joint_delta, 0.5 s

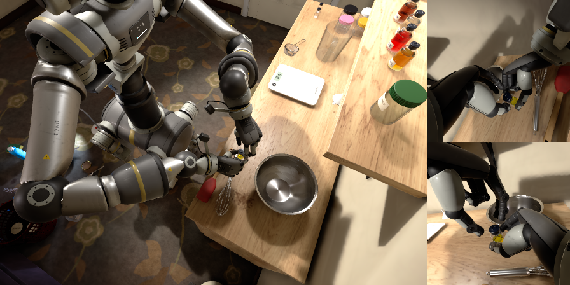R joints 95 62 -106 116 5 -17 140, 602 -110 121, 9 81 -58, 99 -10 2, 5, tips 12 27 104, 14 52 105, 6 38 53, -9 36 47, -18 35 42. L joints 75 10 -60 102 35 -84 36, 602 -108 165, 4 -3 -100, -82 57 -6, 27, tips 13 -20 105, 20 -59 105, 5 -59 105, -8 -34 56, -18 -33 50. Torso joints 205. Camera 660 -403 769, -22 40 -89, 88 47 0

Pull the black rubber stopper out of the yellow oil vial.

R500500500500500500500495t502516494i502485495m500500500r500500500l501499501 L500494486500479498504501t500500500i500500500m500501499r500501500l500500500
